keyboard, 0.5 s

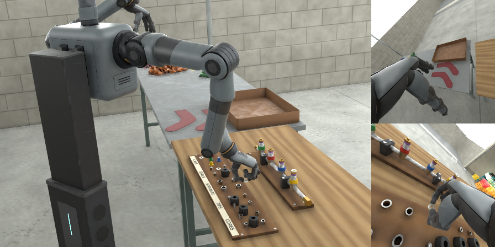R 172 792 1542, 0 100 -1, 100 0 -1, 5, tips 17 29 108, 25 58 110, 6 44 69, -13 40 61. L -218 310 2186, 0 100 0, -61 0 -79, 96, tips 17 13 122, 29 -106 123, 6 -107 125, -18 -107 121. Base. Camera 841, -2 34 94, 100 7 0

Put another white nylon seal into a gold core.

R> d98 r55 w45 l1 x5 middle 0 1 -3 ring 0 2 -2
